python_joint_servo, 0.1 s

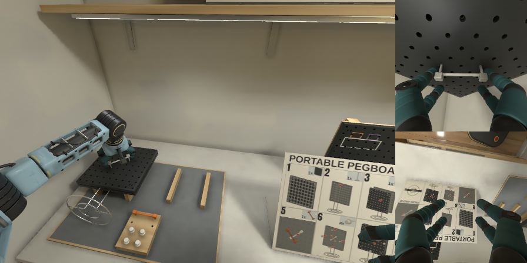R joints 137 74 -114 138 -80 81 134, 382 -213 1155, 32 11 -94, -32 95 0, 55, tips 19 -36 131, 19 35 131, -19 36 131, -19 -36 131. L joints 50 64 -48 79 51 -81 -24, 545 531 978, 23 35 -91, -83 56 1, 78, tips 18 47 131, 19 -47 131, -19 -41 131, -19 40 131. Torso joints 768. Base. Head 21 34. Camera 136 33 1486, 77 30 -57, 36 -93 0
right.servo_j([2.391, 1.293, -1.985, 2.410, -1.390, 1.419, 2.343])
right.gripper.move(0.055)
right.move_thumb(0.019, -0.036, 0.131)
right.move_index(0.019, 0.035, 0.131)
right.move_middle(-0.019, 0.036, 0.131)
right.move_ring(-0.019, -0.036, 0.131)
left.servo_j([0.866, 1.117, -0.834, 1.383, 0.882, -1.421, -0.417])
left.gripper.move(0.078)
left.move_thumb(0.018, 0.047, 0.131)
left.move_index(0.019, -0.047, 0.131)
left.move_middle(-0.019, -0.041, 0.131)
left.move_ring(-0.019, 0.040, 0.131)
torso.move(0.768)
base.move(0.000, 0.000, 0.000)
head.move(0.369, 0.599)

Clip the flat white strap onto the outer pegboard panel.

right.gripper.move(0.056)
right.move_index(0.019, 0.036, 0.131)
right.move_middle(-0.019, 0.035, 0.131)
right.move_ring(-0.019, -0.035, 0.131)
left.servo_j([0.866, 1.113, -0.836, 1.381, 0.879, -1.419, -0.415])
left.gripper.move(0.063)
left.move_thumb(0.018, 0.043, 0.131)
left.move_index(0.018, -0.041, 0.131)
left.move_ring(-0.019, 0.041, 0.131)
head.move(0.368, 0.600)
